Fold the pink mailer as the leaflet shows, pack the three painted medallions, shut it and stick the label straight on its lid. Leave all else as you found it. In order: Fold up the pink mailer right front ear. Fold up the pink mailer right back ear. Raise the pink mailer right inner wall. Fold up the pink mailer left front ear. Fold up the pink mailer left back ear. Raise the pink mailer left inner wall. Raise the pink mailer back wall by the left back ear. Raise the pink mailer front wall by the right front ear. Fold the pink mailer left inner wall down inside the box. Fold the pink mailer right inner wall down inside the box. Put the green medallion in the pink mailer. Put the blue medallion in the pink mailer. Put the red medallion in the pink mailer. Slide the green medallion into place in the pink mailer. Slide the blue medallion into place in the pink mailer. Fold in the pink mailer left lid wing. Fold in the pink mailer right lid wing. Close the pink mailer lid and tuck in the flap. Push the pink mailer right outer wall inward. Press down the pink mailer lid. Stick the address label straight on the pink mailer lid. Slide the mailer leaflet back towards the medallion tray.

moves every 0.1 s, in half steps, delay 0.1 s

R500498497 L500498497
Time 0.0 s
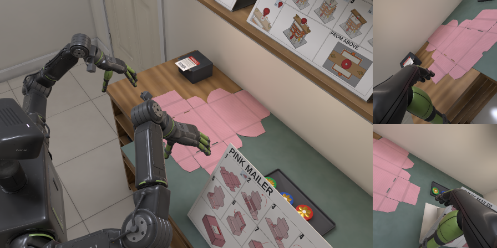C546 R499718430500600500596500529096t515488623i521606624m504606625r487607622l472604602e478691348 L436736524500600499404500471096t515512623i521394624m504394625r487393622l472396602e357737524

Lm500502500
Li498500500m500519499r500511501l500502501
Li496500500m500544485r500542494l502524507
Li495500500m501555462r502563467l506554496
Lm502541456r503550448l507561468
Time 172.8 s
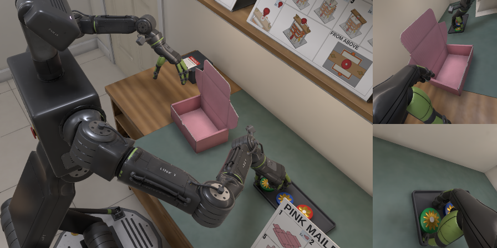C546 R570770436500600500599500486063t515507625i523585625m506584625r490540566l479539560e514699372 L482737535493597475404500527096t515511623i521396624m504395626r487394622l472396603e389697569

R508506497m500503501
R505510498i501503500m501504501
R503512497m501506501
Ri501505500m501507501
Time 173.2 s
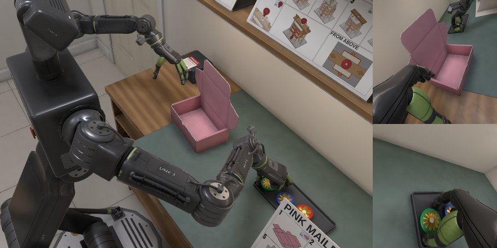C546 R571770436501600500599499486061t515507625i523583625m506582625r490540566l479539560e514699373 L482737535493597475404500527096t515511623i521396624m504395626r487394622l472396603e389697569

Rt500501500i501506500m501508501
Rm501509501
Rt500502500i501507500
Rt500505500i500496500m500498501
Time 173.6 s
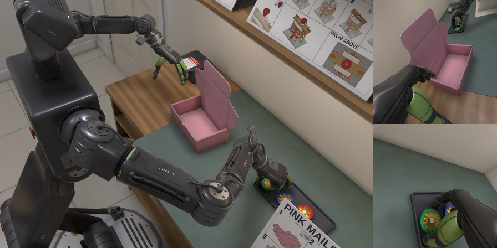C546 R572770436501600500599499486063t515506625i524584625m506584625r490540566l479539560e514700373 L482737535493597475404500527096t515511623i521396624m504395626r487394622l472396603e389697569

Rm500496501
hold
Ri500495500m500495500
Ri500495500
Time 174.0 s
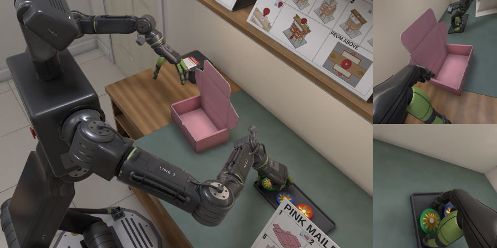C546 R572770436501600500599499486060t514507624i524582625m506581625r490540566l479539560e514699373 L482737535493597475404500527096t515511623i521396624m504395626r487394622l472396603e389697569

Ri500495500m500495500
Rt501500500i500495500
R492512499499500502500
R492512499i500495500
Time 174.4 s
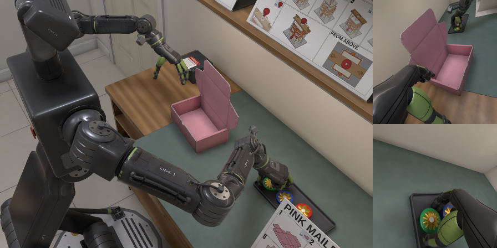C546 R573770436501600500599499486058t515507624i524580625m506579625r490540566l479539560e514699373 L482737535493597475404500527096t515511623i521396624m504395626r487394622l472396603e389697569

Rt500502500i500499500m500500501
Rt501512500i499494500m500496500r500500499l500500499
Rt501522498i499489499m500491498r500500497l501500497
Rt502529496i499486498m500487497
Rt502527495i499485497m500488497r500500497l501501497
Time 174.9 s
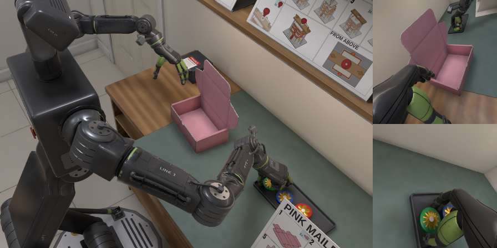C546 R572770436501600500599499486049t515513624i524578625m506575625r490540564l479539558e514699373 L482737535493597475404500527096t515511623i521396624m504395626r487394622l472396603e389697569

R494502498t502526495i499484497m499487497r500500497l501501497
R488474502499498502500t502526495i499484497
R476446511500494500500r500500497l500500498e505474489
R450438529501486498500l500500498
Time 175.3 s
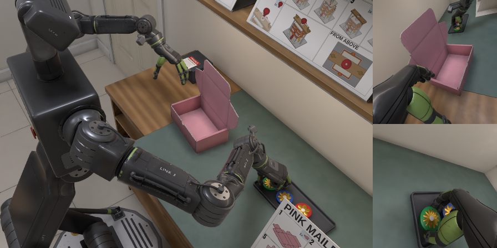C546 R571768436500600500599500487047t515514624i524577625m506574625r490540561l479540555e514699372 L483737536493597475404500527096t515511623i521396624m504395626r487394622l472396603e389697569

R426452544500480500500t502527495r500501497l500500498
R415460550500476500500
R414462552500476500500r500501498l500501498
R416464553500476500500
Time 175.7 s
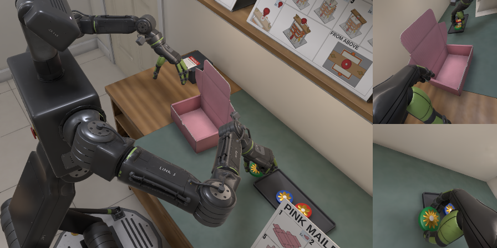C546 R555757446501600500600499502047t515513624i524576625m506574625r490541558l479540552e515695371 L482737535493597475404500527096t515511623i521396624m504395626r487394622l472396603e389697569

R415466555499474502500e511494524
R413466554499474502500m500488497r500501499l500501500e512492532
R416470557500476500500e513498541
R427478568500480500500
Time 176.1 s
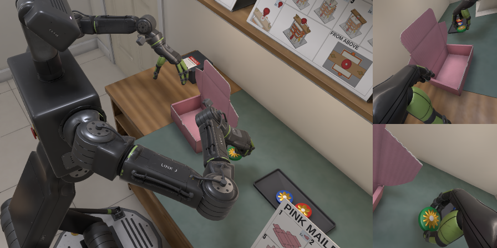C546 R537749458500600500598500521047t515513624i524576625m506574625r490541557l478541551e517694377 L482737535493597475404500527096t515511623i521396624m504395626r487394622l472396603e389697569

R437490580499482502500r499502499
R446496590502484501500
R451500592502484501500e504512591
R451502592500484500500e500506596
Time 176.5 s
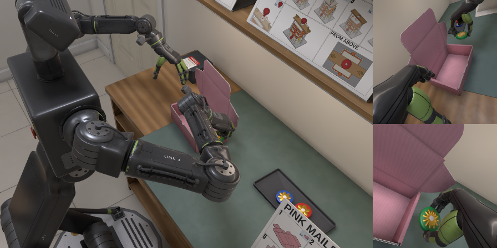C546 R524748476500600500594500534047t515513624i524576625m506574625r490543556l478542551e519698395 L482737535493597475404500527096t515511623i521396624m504395626r487394622l472396603e389697569

R451500592500486500500e493508595
R451502592502488501500e485510594
R451504592502490501500e480510592
R452506590500492500500e472510595
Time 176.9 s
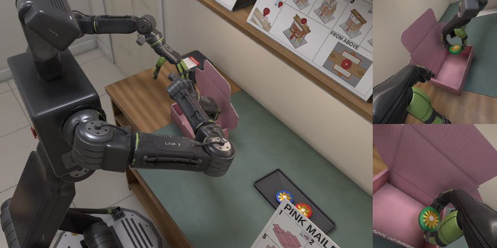C546 R514749497500600500590500543047t515513624i524576625m506574625r490543556l478542551e517699416 L482737536493597475404500527096t515511623i521396624m504395626r487394622l472396603e389697569

R452508590e466508594
R452508590e458506593
R458506578503500499500e457506579
R474502541
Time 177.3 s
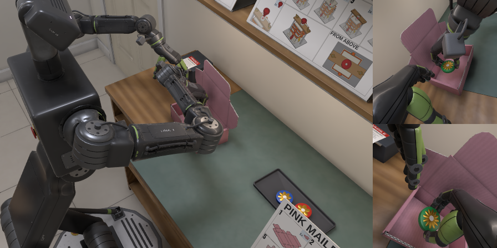C546 R503751517500600499589501545047t515513624i524576625m506574625r490543556l478542551e508701436 L482737536493597475404500527096t515511623i521396624m504395626r487394622l472396603e389696569

R492500509
hold
hold
hold
